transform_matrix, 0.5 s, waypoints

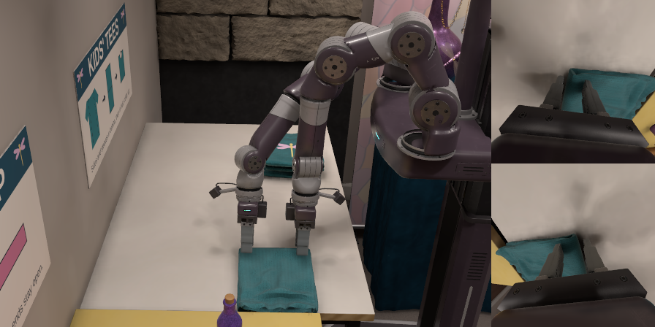R 466 194 37, 0 26 -96, -1 -96 -26, 40. L 327 190 37, 1 16 -99, -4 99 16, 37. Base. Camera 405 1428 967, 5 -87 -49, -100 -6 2
right matrix: 1.000 -0.009 -0.003 0.466 -0.008 -0.965 0.264 0.194 -0.005 -0.264 -0.965 0.037; gripper: 0.040
left matrix: -0.999 -0.040 0.008 0.327 -0.038 0.986 0.162 0.190 -0.014 0.161 -0.987 0.037; gripper: 0.037
base: 0.000 0.000 0.000

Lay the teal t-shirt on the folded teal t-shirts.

right matrix: 1.000 -0.006 -0.004 0.467 -0.005 -0.972 0.236 0.196 -0.005 -0.236 -0.972 0.019; gripper: 0.037
left matrix: -0.999 -0.041 0.003 0.328 -0.040 0.985 0.166 0.191 -0.009 0.166 -0.986 0.020
